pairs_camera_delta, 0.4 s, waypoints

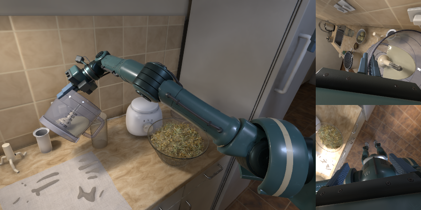R 497 -156 543, -9 85 52, 99 13 -4, 110. L -356 -32 715, -78 62 2, 35 42 84, 6. Camera 1596, 9 -85 -52

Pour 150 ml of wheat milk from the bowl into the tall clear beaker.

R: position x=+1 y=+0 z=+0 | L: position x=+19 y=-12 z=+11 rotation rx=-8.4 ry=-4.1 rz=+3.3 grip=-6
